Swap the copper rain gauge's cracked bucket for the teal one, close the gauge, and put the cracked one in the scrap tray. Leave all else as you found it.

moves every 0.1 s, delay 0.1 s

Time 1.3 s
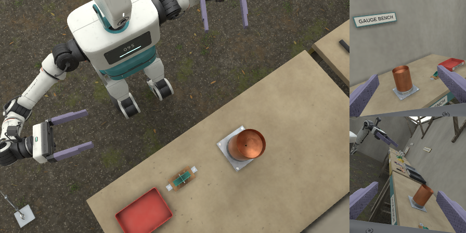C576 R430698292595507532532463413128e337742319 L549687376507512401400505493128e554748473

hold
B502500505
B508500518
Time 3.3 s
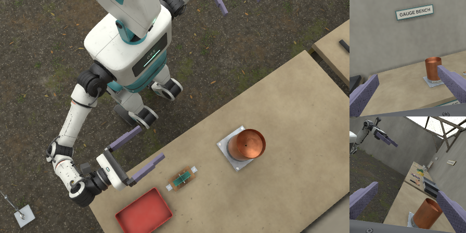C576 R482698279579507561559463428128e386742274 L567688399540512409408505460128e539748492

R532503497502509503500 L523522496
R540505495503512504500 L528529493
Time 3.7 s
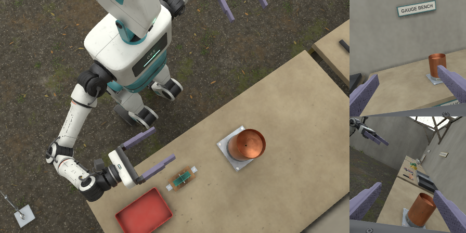C576 R495700278585509551551468420103e387740273 L576697396540512409408505461128e535754491

R543508490505517505500 L526540480502500501500e488507502
R539510489505516505500 L520541475502500501500e491502503
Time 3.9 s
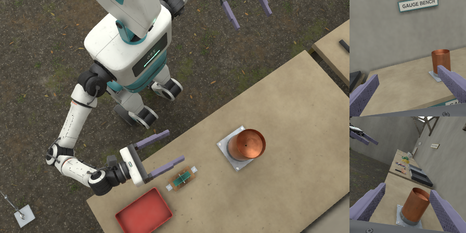C576 R505701276590511542543473414096e388738272 L583705393539512409408505461128e532758491

R535510488504516505500 L514541470502500501500e497498503
R533511488504516506500 L509539466502500501500
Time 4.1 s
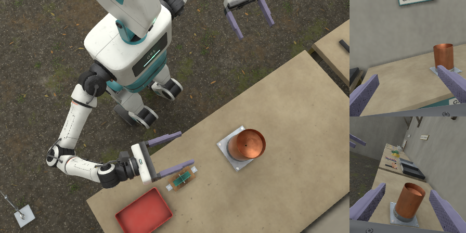C576 R514703273594513531533478408096e390736270 L587714387539514409408505461128e530758491

R529511488505516506500 L503536463503501501500
R526512488505516505500 L498534460504501502500
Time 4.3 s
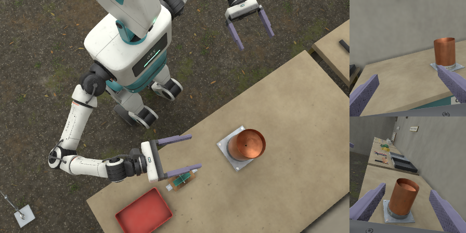C576 R521706270596517520523482404096e393734268 L590723380539515409408505461128e530757492

R523513488505516505500 L493531457504501502500
R520513489504516505500 L489527457503501501500
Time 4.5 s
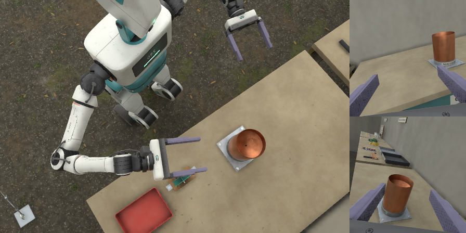C576 R527708267598520509512487402096e397733267 L589731371538519409407505462128e534753492

R514510491503513504500 L489519465503501501500
R508507493503509503500 L491512473e527476491
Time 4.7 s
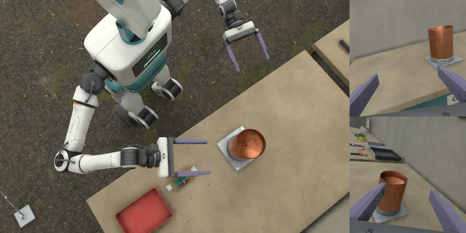C576 R532712265597524498500490400096e401733266 L587737361537521409407505463128e541748490

R506507494503508503500 L491510477502501501500
R506508494502508503500 L491510478502501502500
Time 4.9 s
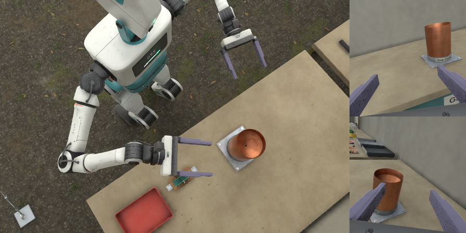C576 R533713263596526492493493400096e404733265 L585740355536523410407505464128e547743488

R506507495502507503500 L493508480502500501500
R505506496502506502500 L494507481503500501500e517513479
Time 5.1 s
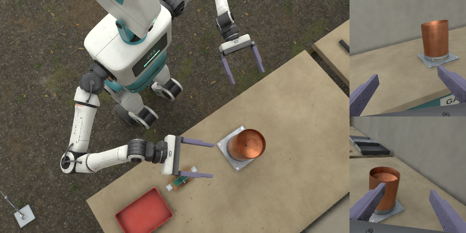C576 R535715262595529486487494401096e406733264 L583742350536525410407504464128e552740485

R504506496502506502500 L493507481503501501500e512529474
R503507497502506502500 L492506480502502501500e509533471
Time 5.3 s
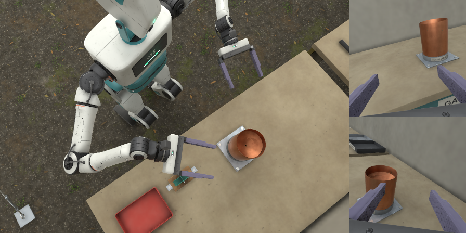C576 R536716261594530482483496402096e409733264 L581744346536527411407505464128e556742480

R503507496502507503500 L491506478502502502500e509529468
R504511494503510504500 L487507468504501502500e514530453
